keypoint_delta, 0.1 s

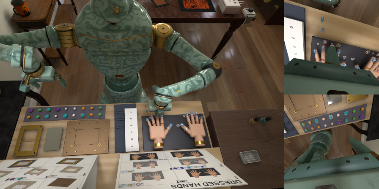R -387 658 388, 1 100 6, -100 1 -6, 110. L 126 826 329, 0 100 0, 100 0 8, 0. Base. Camera 1682, 5 88 47, 100 -5 0

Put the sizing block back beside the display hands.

R500500500 L500487499500499501500499501 B500500500
